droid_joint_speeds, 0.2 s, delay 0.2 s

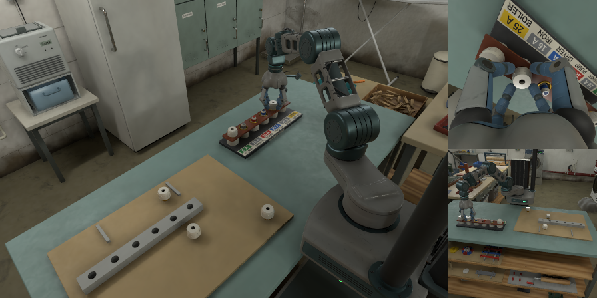R joints 35 -7 44 71 0 65 -107, 623 -320 80, 0 0 -100, 18 98 0, 46, tips 0 -32 157, 33 0 158, 0 32 157, -33 0 158. Torso joints 578. Base. Camera -38 634 771, 56 -53 -64, -72 -69 -4

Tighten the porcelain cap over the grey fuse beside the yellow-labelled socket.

[0.20, -0.27, 0.03, -0.05, 0.02, 0.02, -1.86, 0.71, 0.000, 0.000, 0.000, 0.000, 0.000, 0.000, 0.000, 0.000, 0.000, 0.000, 0.000, 0.000, 0.000, 0.000, 0.000, 0.00]
